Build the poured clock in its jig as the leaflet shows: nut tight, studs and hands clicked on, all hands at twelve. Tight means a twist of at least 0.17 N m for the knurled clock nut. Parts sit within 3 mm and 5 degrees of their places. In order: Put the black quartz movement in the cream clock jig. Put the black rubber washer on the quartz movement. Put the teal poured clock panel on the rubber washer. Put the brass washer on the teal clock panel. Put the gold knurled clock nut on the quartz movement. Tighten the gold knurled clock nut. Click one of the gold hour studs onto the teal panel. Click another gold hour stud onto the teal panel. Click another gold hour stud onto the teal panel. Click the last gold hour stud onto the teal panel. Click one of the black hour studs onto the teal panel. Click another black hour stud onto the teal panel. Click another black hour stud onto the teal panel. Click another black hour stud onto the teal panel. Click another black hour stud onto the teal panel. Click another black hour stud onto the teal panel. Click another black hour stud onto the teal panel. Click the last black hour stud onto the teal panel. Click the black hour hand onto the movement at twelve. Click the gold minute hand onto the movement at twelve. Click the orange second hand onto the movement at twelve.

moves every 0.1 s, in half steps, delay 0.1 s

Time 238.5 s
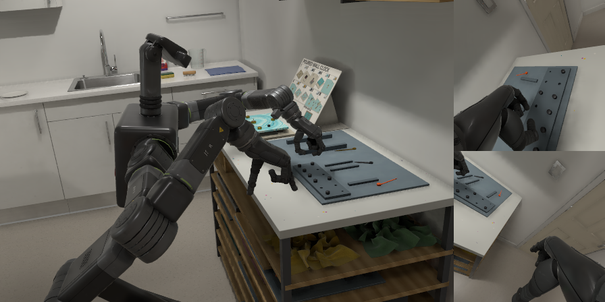C520 R520610483500600501600500509065t515491624i515599626m507544574r490540566l479539560e455598424 L561636590500600500409500542009t517471606i518436608m507457574r490460566l479461559e499603667

L518500395499510498500
L519502397499510498500
L518510400500508500500
L515530414500508500500
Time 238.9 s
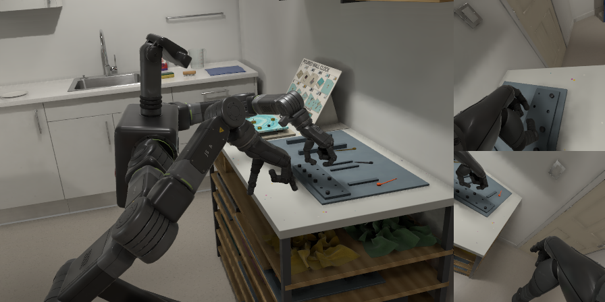C520 R520610483500600501600500509065t515491624i515599626m507544574r490540566l479539560e455598424 L566636568500600500413500549009t517471606i518436608m507457574r490460566l479461559e510603649

L510548431499506498500e517518441
L505552461499504498500
L501540487
L497522499
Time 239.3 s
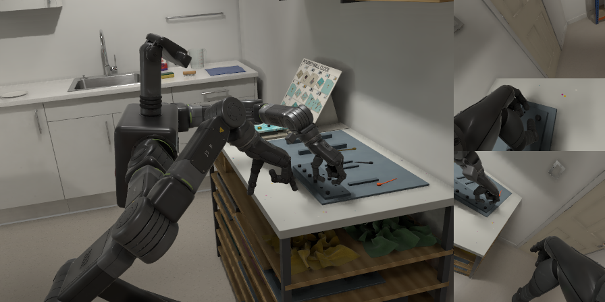C520 R520610483500600501600500509065t515491624i515599626m507544574r490540566l479539560e455598424 L568645552500600501415499552009t517471606i518436608m507457574r490460566l479461559e514606636

hold
L498498501
hold
hold
hold
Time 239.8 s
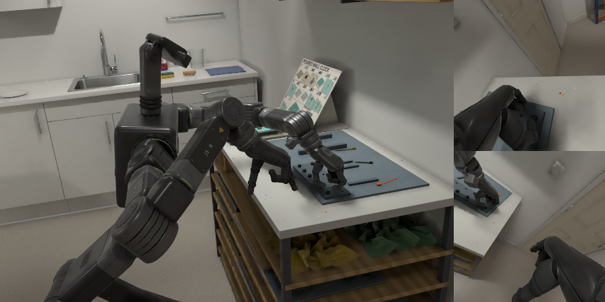C520 R520610483500600501600500509065t515491624i515599626m507544574r490540566l479539560e455598424 L568648552500600500415500553009t517471606i518436608m507457574r490460566l479461559e514608636

L496498505
hold
L496496505
hold
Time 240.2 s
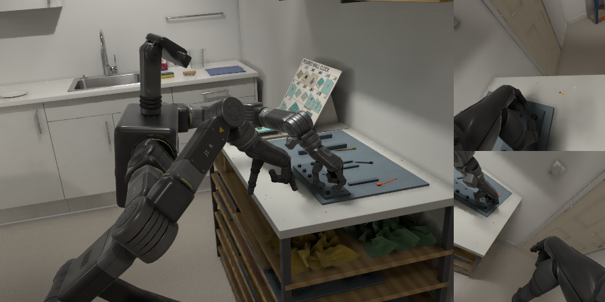C520 R520610483500600501600500509065t515491624i515599626m507544574r490540566l479539560e455598424 L568648553500600500415500553009t517471606i518436608m507457574r490460566l479461559e513608637

hold
hold
L498512501
L498524501
L498526501
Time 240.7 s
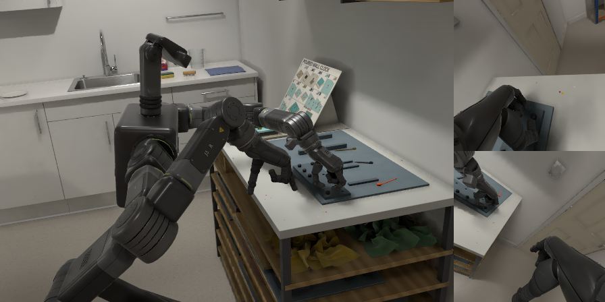C520 R520610483500600501600500509065t515491624i515599626m507544574r490540566l479539560e455598424 L568650553500600500415500553009t517471606i518436608m507457574r490460566l479461559e513609637

L499514503
L498506501
L497500502
hold
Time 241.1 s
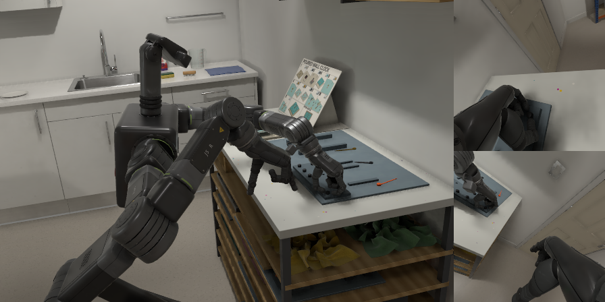C520 R520610483500600501600500509065t515491624i515599626m507544574r490540566l479539560e455598424 L568653553500600500415500553009t517471606i518436608m507457574r490460566l479461559e513611637

hold
Lt500497500i500503500
Lt500495500i500505500
hold
Li500505500
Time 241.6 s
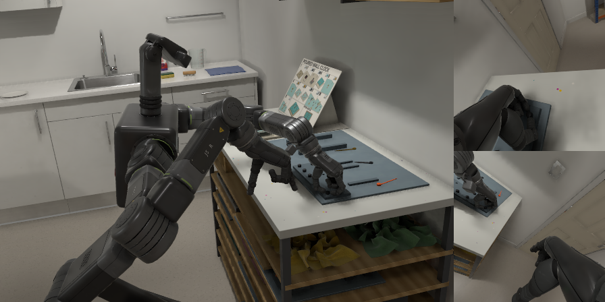C520 R520610483500600501600500509065t515491624i515599626m507544574r490540566l479539560e455598424 L568653553500600500415500553004t517468606i518439608m507457574r490460566l479461559e513611637

Lt500498500i500505500
Lt500502500i500501500
Lt501499498i501502498m500499499r500500499l500500499
Lt501495497i501505497m500500497r500500497l500500497
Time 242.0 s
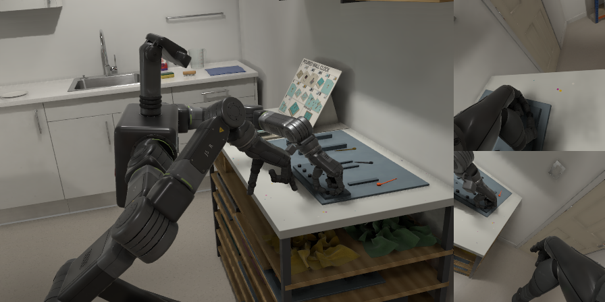C520 R520610483500600501600500509065t515491624i515599626m507544574r490540566l479539560e455598424 L568653553500600500415500553003t517467607i518442608m507457574r490460566l479461559e513611637

Lt501493497i501506497
Lt501493497i501507497m500500497r500500497
Lm500500497r500500497l501499498
Lm500500497l501499498
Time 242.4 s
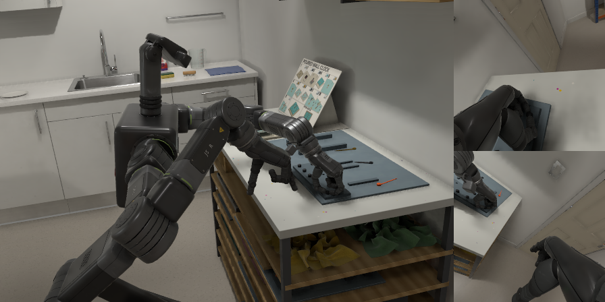C520 R520610483500600501600500509065t515491624i515599626m507544574r490540566l479539560e455598424 L568653553500600500415500553001t518466605i518442607m507457571r490460563l479461556e513611637

Lm500500497r500500497l501499498
L498496501m500500497l500500498
L498492501m500500497r500499497l500500498
L498486501
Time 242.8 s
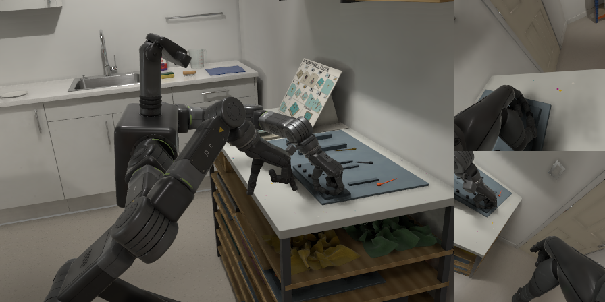C520 R520610483500600501600500509065t515491624i515599626m507544574r490540566l479539560e455598424 L568653553500600500415500553001t518466606i518442607m507457567r490460560l479460554e513611637

L498484501t500493497m500500497r500499498l500499498
L498482501
L498482501m500499498r500499498
L498480501
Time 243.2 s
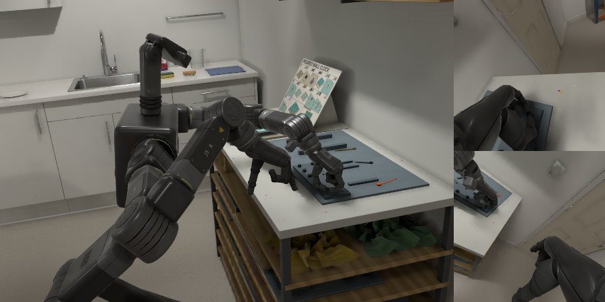C520 R520610483500600501600500509065t515491624i515599626m507544574r490540566l479539560e455598424 L568650553500600500415500553001t517466606i518442607m507457564r490459557l478459552e513610637

L498480501
hold
hold
hold
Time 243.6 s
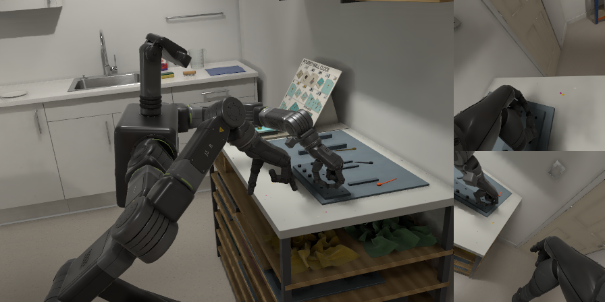C520 R520610483500600501600500509065t515491624i515599626m507544574r490540566l479539560e455598424 L568647552500600500415500553001t517466606i518442607m507456563r490458556l478459551e513608637

L496480512
L495464525500498500500
L493450548499494498500e491470537
L488448570500490500500
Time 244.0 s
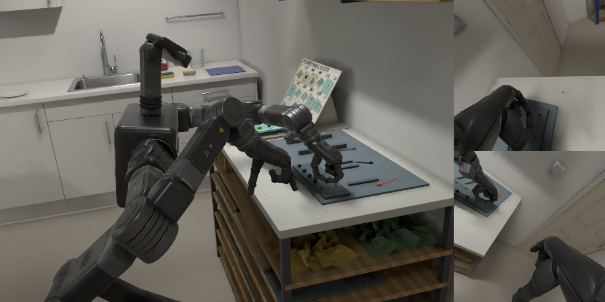C520 R520610483500600501600500509065t515491624i515599626m507544574r490540566l479539560e455598424 L568643556500600500414500552001t517466606i518442607m507456563r490458556l478459551e513607639

L483458592500488500500
L482478605500486500500
L483492609498486501500
L483496609499486503500e455500577
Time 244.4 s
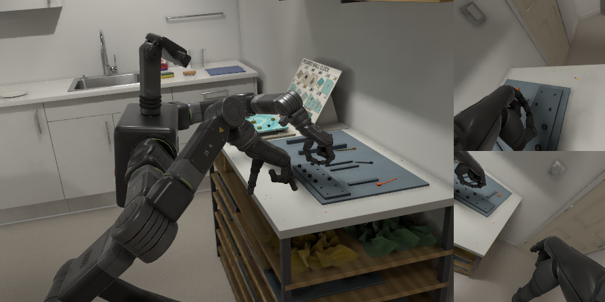C520 R520610483500600501600500509065t515491624i515599626m507544574r490540566l479539560e455598424 L565636575501600500410501543001t517466606i518442607m507456563r490458556l478459551e508603653

L483498609501486502500e449496576
L483498609500486500500
L481498610500486500500
L481498610501486502500
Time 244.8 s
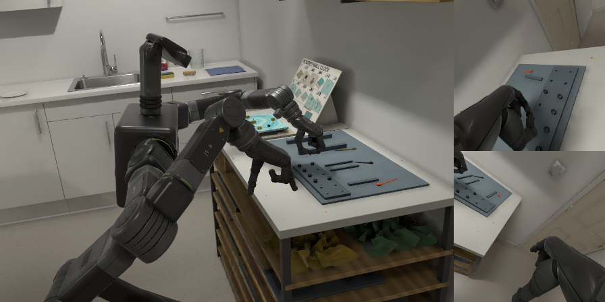C520 R520610483500600501600500509065t515491624i515599626m507544574r490540566l479539560e455598424 L561636601501600499405501532001t517466606i518442607m507456563r490458556l478459551e493604673

L483498609501486502500
L484498611500486500500
L483500609500486500500e432494549
L483498609500486500500
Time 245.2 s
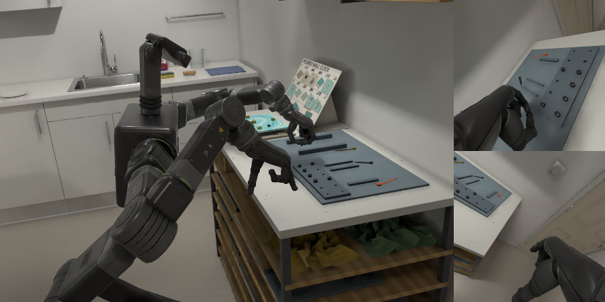C520 R520610483500600501600500509065t515491624i515599626m507544574r490540566l479539560e455598424 L558636622500600499403501524001t517466606i518442607m507456563r490458556l478459551e483604683

L483496609500486500500
L483498609501486502500
L484498611501486502500
L483500606500486500500
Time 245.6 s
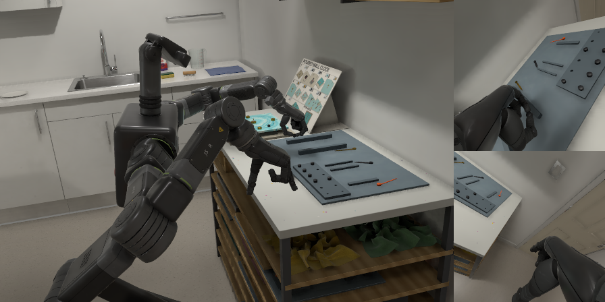C520 R520610483500600501600500509065t515491624i515599626m507544574r490540566l479539560e454598424 L555636645500600500401500513001t517466606i518442607m507456563r490458556l478459551e468604691

L483500609502486499500
L483498609502486499500
L483498609500486500500
L483498606500486500500
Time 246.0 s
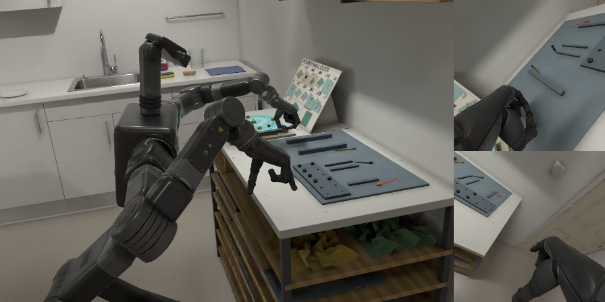C520 R520610483500600501600500509065t515491624i515599626m507544574r490540566l479539560e454598424 L551636668501600500400501503001t517466606i518442607m507456563r490458556l478459551e456603696

L484498608500486500500
L484498608500486500500
L484498608500484500500
L483500606503484501500
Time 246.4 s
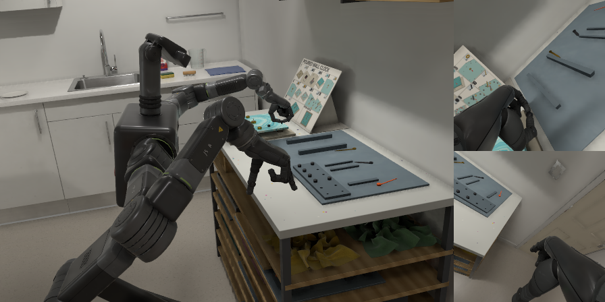C520 R520610483500600501600500509065t515491624i515599626m507544574r490540566l479539560e455598424 L548636691500600499400500493001t517466606i518442607m507456563r490458556l478459551e448603697

L484500608503486501500e485492503
L484502608502486499500
L484510601500486500500
L486522588500488500500
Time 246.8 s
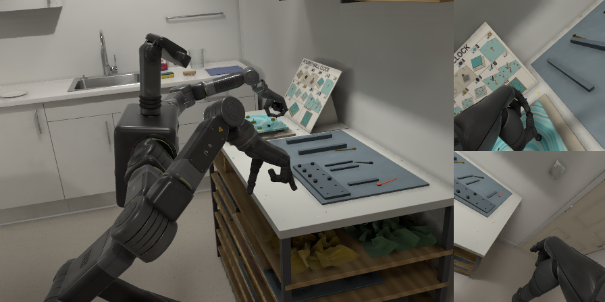C520 R520610483500600501600500509065t515491624i515599626m507544574r490540566l479539560e455598424 L544636714500600500402500482001t517466606i518442607m507456563r490458556l478459551e445601698

L491530560502492499500
L496530534
L498518511
hold
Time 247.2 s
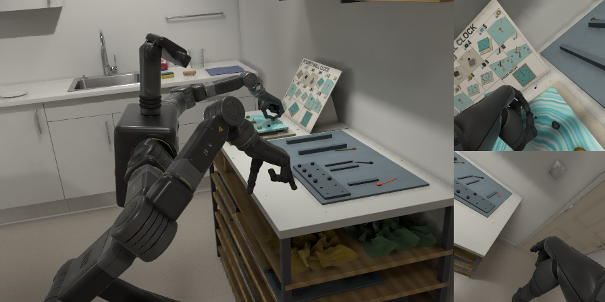C520 R520610484500600501600500509065t515491624i515599626m507544574r490540566l479539560e455598424 L543643726500600500403500477001t517466606i518442607m507456563r490458556l478459551e445603698

L499498498
Lt502494498i502508496m500499500r499499499l500499499
hold
hold
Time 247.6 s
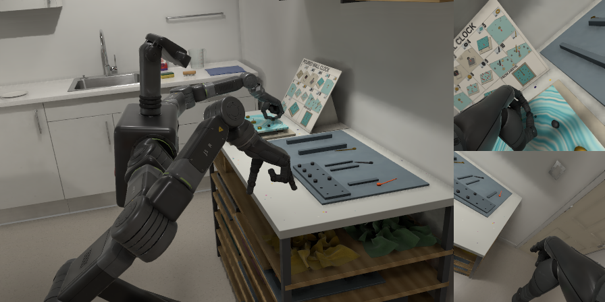C520 R520610483500600501600500509065t515491624i515599626m507544574r490540566l479539560e455598424 L543643726501600500403501477002t518466606i519443608m507455563r490458556l478458551e445603698

L502498496
hold
L502498496
hold
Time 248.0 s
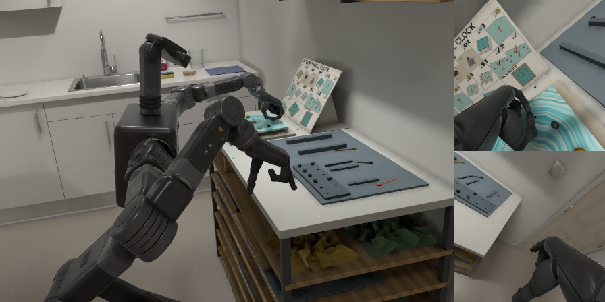C520 R520610483500600501600500509065t515491624i515599626m507544574r490540566l479539560e455598424 L543643725501600500403501477002t518466606i520443608m507455563r490457555l478458550e445603698

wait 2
L500504500
L499510503
L498512501
L500510500
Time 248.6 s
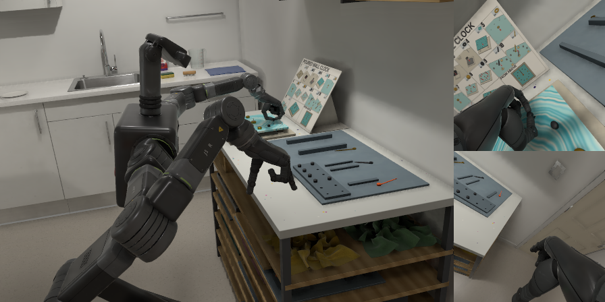C520 R520610483500600501600500509065t515491624i515599626m507544574r490540566l479539560e455598424 L543644726501600500403501477002t518466606i520443608m507455563r490457555l478458550e445603698

L500506500
L501504497
L499504498
L500504500
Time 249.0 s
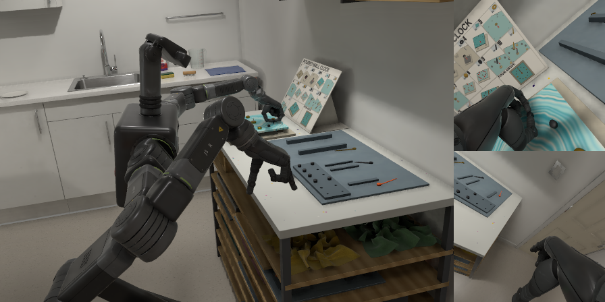C520 R520610483500600501600500509065t515491624i515599626m507544574r490540566l479539560e455598424 L543646726501600500403501477002t518466606i520443608m507455563r490457555l478458550e445603698

L500502500
hold
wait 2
L499500498
L499504498
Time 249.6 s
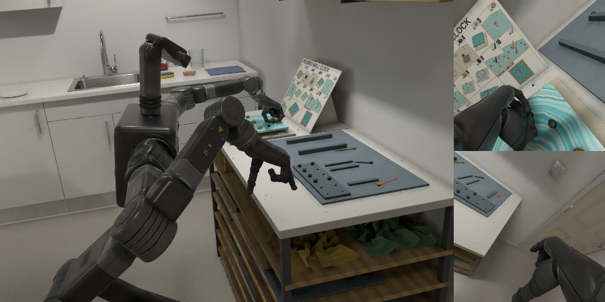C520 R520610483500600501600500509065t515491624i515599626m507544574r490540566l479539560e455598424 L543647726501600500403501477002t518466606i520443608m507455563r490457555l478458550e445603698

L499506498
hold
L502504499498500501500
hold
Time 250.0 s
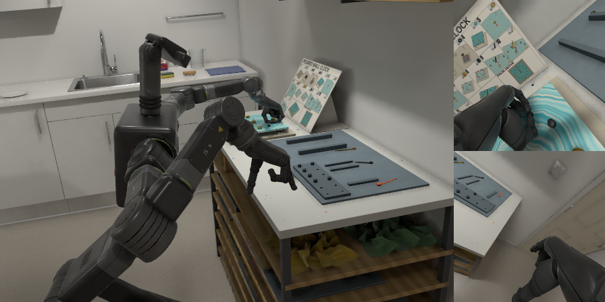C520 R520610483500600501600500509065t515491624i515599626m507544574r490540566l479539560e455598424 L543648726501600500403501477002t518466606i520443608m507455563r490457555l478458550e445603698

L499500498
L499498498
L500496500
L500494500
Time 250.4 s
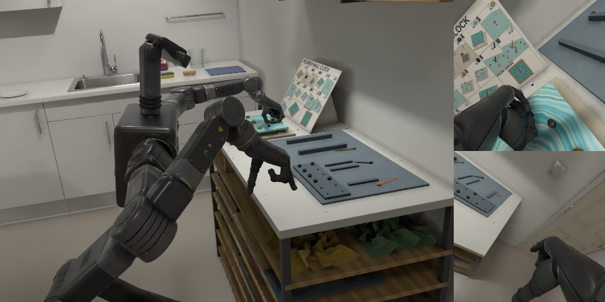C520 R520610483500600501600500509065t515491624i515599626m507544574r490540566l479539560e455598424 L543648726500600500403500477002t518466606i520443607m507455563r490457555l478458550e445604698

hold
L501494497
hold
hold
hold
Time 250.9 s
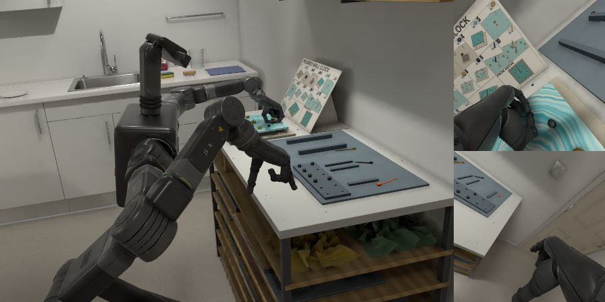C520 R520610484500600501600500509065t515491624i515599626m507544574r490540566l479539560e455598424 L543648726500600500403500477002t518466607i520443608m507455563r490457555l478458550e445604698

L499496498t500496499i500504498
L499498498t500500499i500501500
Lt500501500i500499500
L499496498t500502500i500498500
L501480494t500503500i500497499
L503458486t500503501i500497500
L510446460500502500500t500502500i500495500m500501502r500501502l500501501
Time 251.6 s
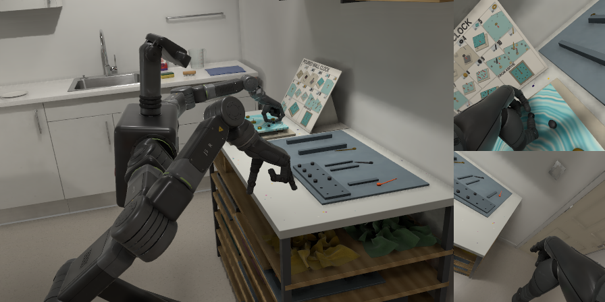C520 R520610484500600501600500509065t515491624i515599626m507544574r490540566l479539560e455598424 L543645725500600500403500477006t518469607i519440608m507455563r490457555l478458550e445603698

L515446431500506500500i499496500m500501506r500501504l500501503
L519464409501508502500r500502507l501502506
L523480392501508502500i499499500m500500506l501501504
L524494389500508500500t499500500i499500500m499500506e513496499
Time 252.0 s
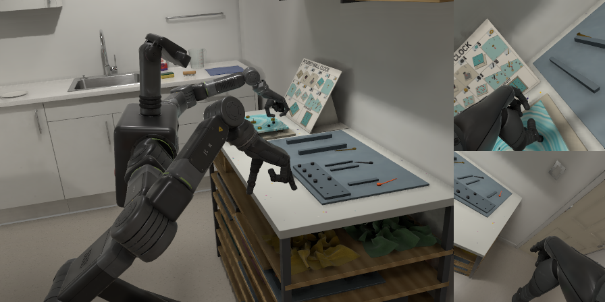C520 R520610483500600501600500509065t515491624i515599626m507544574r490540566l479539560e455598424 L546636710500600500402500481009t518471607i519436608m507456568r490459561l478460555e446602698

L525498388500508500500r500500502l501501503
L525498388500508500500r500500502
L524498387498510501500
L524498387498510501500m500500501r500500502l500500502
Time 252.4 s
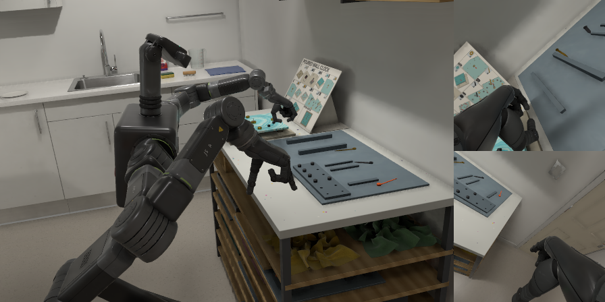C520 R520610483500600501600500509065t515491624i515599626m507544574r490540566l479539560e455598424 L551636686500600501401500487009t517471607i518436608m506456573r490460564l479461558e450602697

L525498388500508500500
L524500389500508500500e548500486
L522500390499508498500r500500501
L524498389499508498500
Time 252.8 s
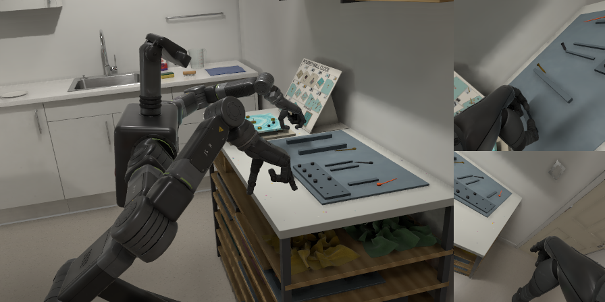C520 R520610483500600501600500509065t515491624i515599626m507544574r490540566l479539560e455598424 L557636660501600500400501494009t517471607i518436608m506456574r490459566l479461560e463603693

L524498389500510500500
L525498391500510500500
L524498389500508500500e569498463
L522498388500508500500e572494453
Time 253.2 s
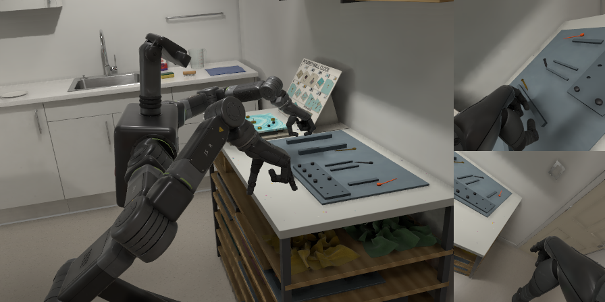C520 R520610483500600501600500509065t515491624i515599626m507544574r490540566l479539560e455598424 L562636636500600500400500500009t517471607i518436608m506456574r490460566l479461560e478604686

L522498390500508500500e570496450
L523498392498508501500
L522500390498510501500
L523496392499508498500
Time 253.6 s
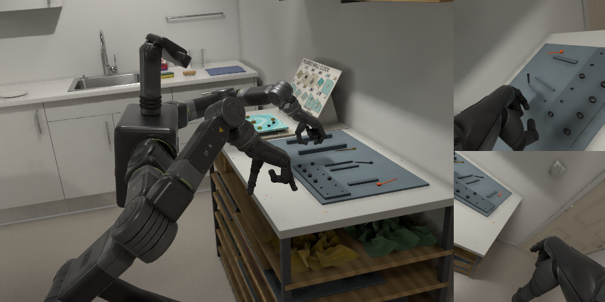C520 R520610483500600501600500509065t515491624i515599626m507544574r490540566l479539560e455598424 L567636615499600500400499506009t517471607i518436608m506456574r490460566l479461560e490603677

L524498389499508498500
L521502393500508500500e556494425
L521510393500510500500e551494421
L519528404501508497500
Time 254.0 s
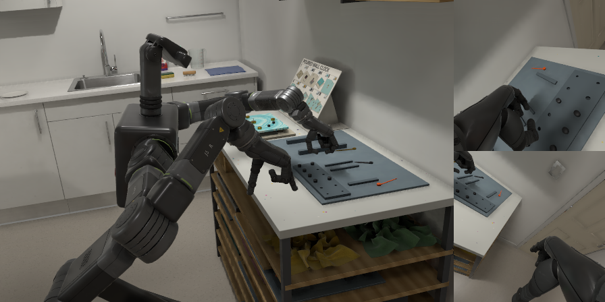C520 R520610483500600501600500509065t515491624i515599626m507544574r490540566l479539560e455598424 L572637592499600500401499512009t517471607i518436608m506456574r490460566l479461560e503603662

L515546424499506498500
L507552455
L502544484
L499526498
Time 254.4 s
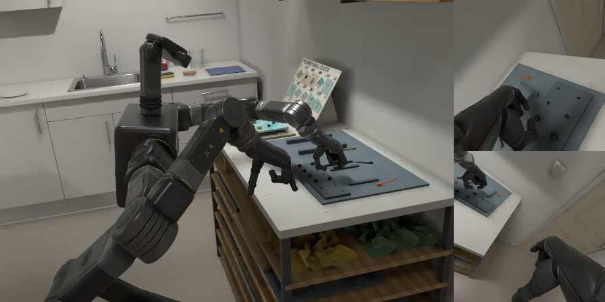C520 R520610483500600501600500509065t515491624i515599626m507544574r490540566l479539560e455598424 L575646578500600500401500516009t517471607i518436608m506456574r490460566l479461560e509606650

hold
hold
hold
hold
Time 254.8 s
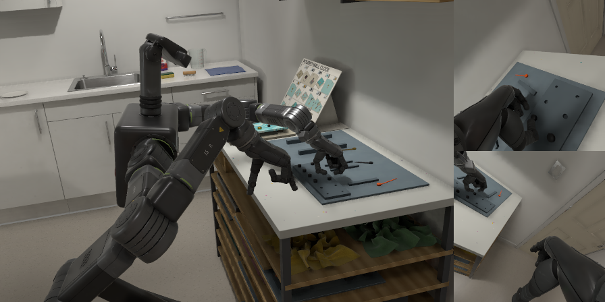C520 R520610483500600501600500509065t515491624i515599626m507544574r490540566l479539560e455598424 L575648578500600500401500516009t517471607i518436608m506456574r490460566l479461560e509608649

hold
L498498504
L496498505
L496498505
hold
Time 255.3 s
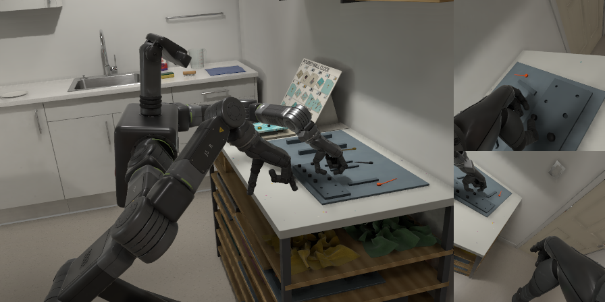C520 R520610483500600501600500509065t515491624i515599626m507544574r490540566l479539560e455598424 L575648578500600500401500516009t517471607i518436608m506456574r490460566l479461560e509609650

hold
hold
L498510501
L499522503
L499524503
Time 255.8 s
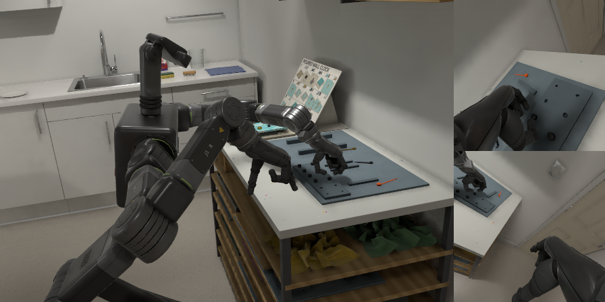C520 R520610483500600501600500509065t515491624i515599626m507544574r490540566l479539560e455598424 L575650578500600500401500516009t517471607i518436608m506456574r490460566l479461560e509610650

L499514503
L497506502
hold
hold
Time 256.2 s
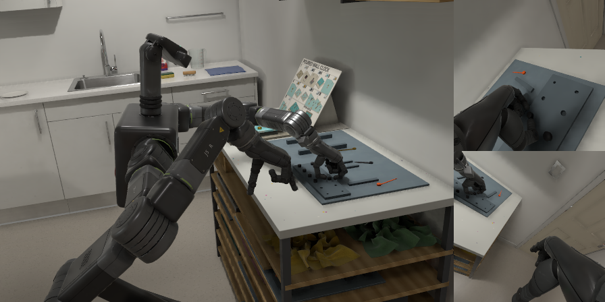C520 R520610483500600501600500509065t515491624i515599626m507544574r490540566l479539560e455598424 L575653578500600500401500516009t517471607i518436608m506456574r490460566l479461560e509611650

hold
Lt500495500i500505500
hold
L498498501
Li500505500
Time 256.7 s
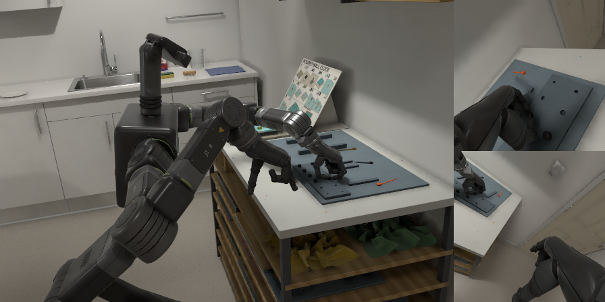C520 R520610483500600501600500509065t515491624i515599626m507544574r490540566l479539560e455598424 L575653578500600500401500516004t517467607i518439608m506456574r490460566l479461560e508611650

Lt500503500i500505500
Lt500503499i500501499
Lt501498498i501502498m500500499r500500499l500500499
Lt501494497i501504497m500500497r500500497l501500497
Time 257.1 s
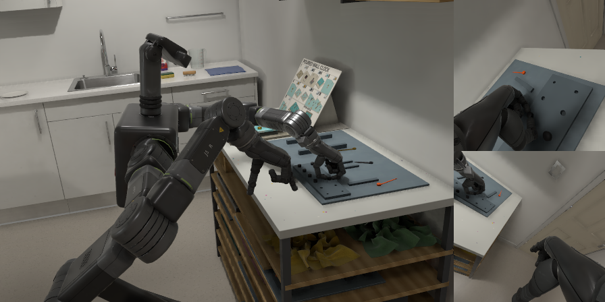C520 R520610483500600501600500509065t515491624i515599626m507544574r490540566l479539560e455598424 L575653578500600500401500516004t517469607i518442608m506456574r490460566l479461560e509611650

L498496501t501492497i501506497
L498494501m500500497r500500497
L498488501t500493498i501507497m500500497r500500497l501500497
L498484501m500500497
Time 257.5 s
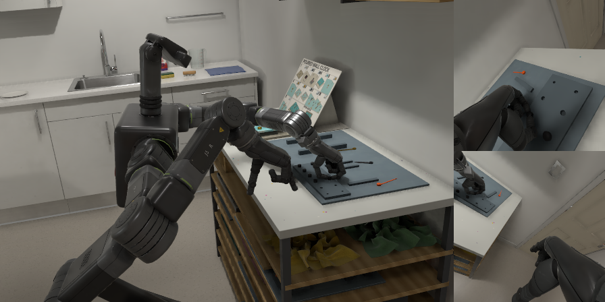C520 R520610483500600501600500509065t515491624i515599626m507544574r490540566l479539560e455598424 L575653578500600500401500516001t518466606i519443607m506456571r490460563l479461557e509611650

L498482501i502508496m500500497r500500497
L498482501t501493497m500500497r500499497l500500498
L498482501t501496498i501506498m500500497l500500498
L497480502t501498499i500504499m500500497r500499497l500499498e503484501
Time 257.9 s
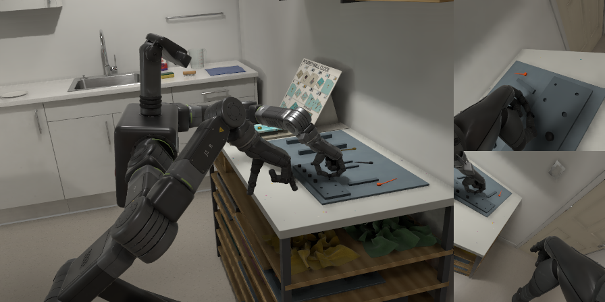C520 R520610483500600501600500509065t515491624i515599626m507544574r490540566l479539560e455598424 L575650578500600500401500516001t517466606i519443608m506456567r490460560l479461554e509610650

L497482502m500499498r500499498
Li500503498
L499496503r500499500l500499500
hold
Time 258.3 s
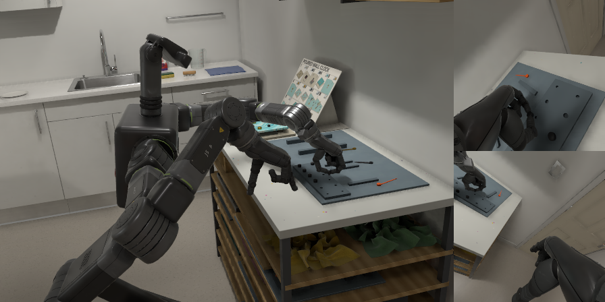C520 R520610483500600501600500509065t515491624i515599626m507544574r490540566l479539560e455598424 L575647578500600500401500516002t518466606i519443608m506455564r490458557l479460552e509608650

hold
L493480512
L486462523500498500500
L477448546500494500500
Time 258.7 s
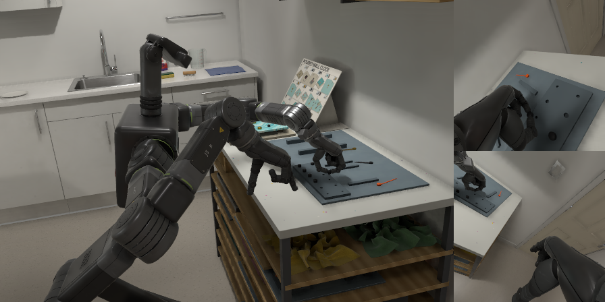C520 R520610483500600501600500509065t515491624i515599626m507544574r490540566l479539560e455598424 L574645580500600500401500516002t518466606i518443608m506455564r490458558l479459552e508606652

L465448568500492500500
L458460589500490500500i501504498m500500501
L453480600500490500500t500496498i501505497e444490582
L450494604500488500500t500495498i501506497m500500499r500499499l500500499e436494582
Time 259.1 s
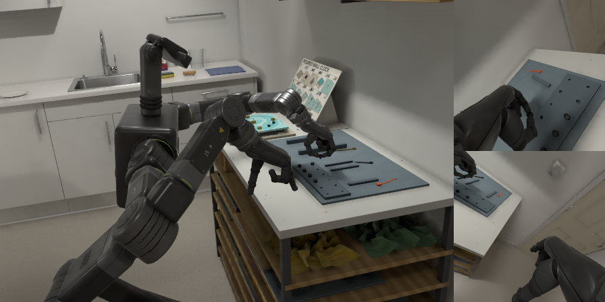C520 R520610483500600501600500509065t515491624i515599626m507544574r490540566l479539560e455598424 L568636592501600500401501510002t518466606i518443608m506455564r490458558l479459552e503603662

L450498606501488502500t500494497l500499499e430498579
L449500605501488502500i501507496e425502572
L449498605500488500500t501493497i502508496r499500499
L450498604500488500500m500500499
